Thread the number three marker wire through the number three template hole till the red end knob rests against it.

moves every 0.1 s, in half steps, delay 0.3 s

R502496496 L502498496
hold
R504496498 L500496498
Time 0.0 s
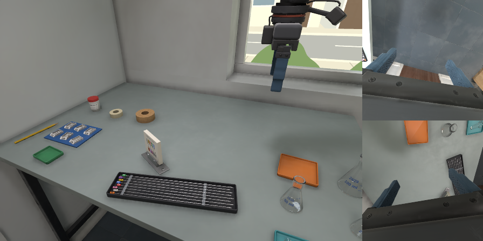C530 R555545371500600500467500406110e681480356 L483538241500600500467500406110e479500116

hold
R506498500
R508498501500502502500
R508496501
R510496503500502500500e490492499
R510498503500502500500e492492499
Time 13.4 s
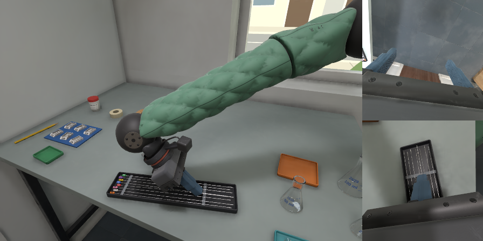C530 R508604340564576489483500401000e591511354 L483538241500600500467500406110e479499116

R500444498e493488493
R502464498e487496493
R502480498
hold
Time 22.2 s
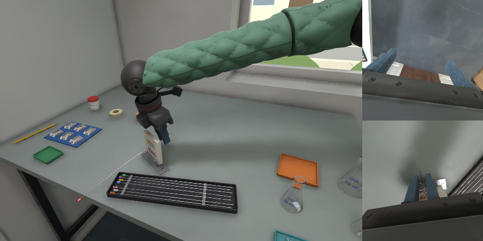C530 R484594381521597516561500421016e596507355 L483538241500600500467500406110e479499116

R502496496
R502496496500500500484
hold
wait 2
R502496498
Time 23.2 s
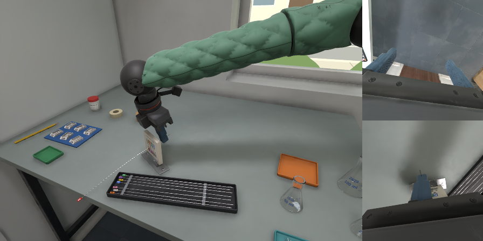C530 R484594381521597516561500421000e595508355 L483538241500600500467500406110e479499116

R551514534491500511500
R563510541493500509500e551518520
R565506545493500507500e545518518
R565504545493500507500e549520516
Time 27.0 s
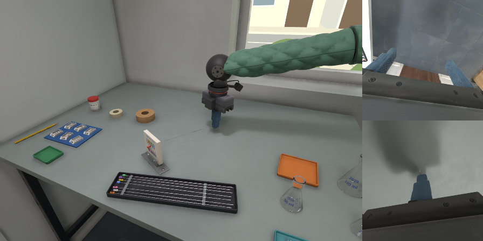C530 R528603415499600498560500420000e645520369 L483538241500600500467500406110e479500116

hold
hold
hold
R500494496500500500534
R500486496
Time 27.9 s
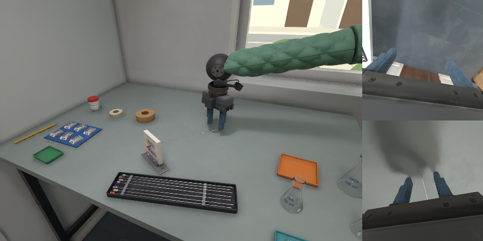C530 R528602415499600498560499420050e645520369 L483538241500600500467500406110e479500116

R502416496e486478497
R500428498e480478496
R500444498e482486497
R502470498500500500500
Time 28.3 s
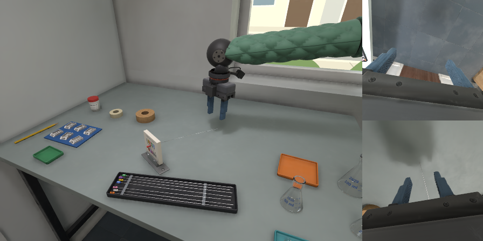C530 R528590415498600498560500420050e647518369 L483538241500600500467500406110e479500115

R502486498
hold
hold
hold
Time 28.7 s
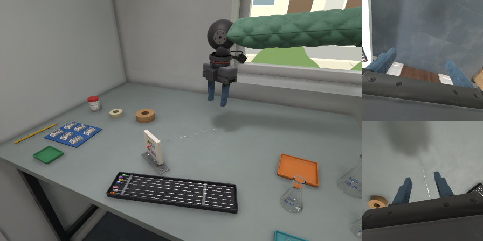C530 R528578415498600498560500420050e648514369 L483538241500600500467500406110e479500116

hold
hold
R500494496
hold
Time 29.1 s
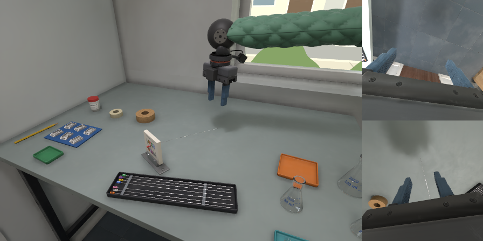C530 R528578415498600498560500420050e648514369 L483538241500600500467500406110e479500116

hold
hold
hold
hold
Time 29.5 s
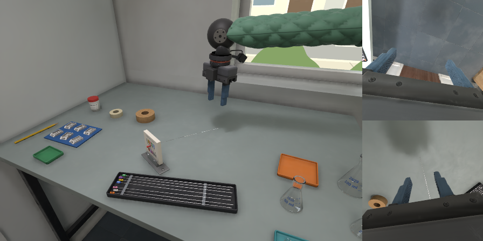C530 R528578415498600498560500420050e648514368 L483538241500600500467500406110e479500116

done
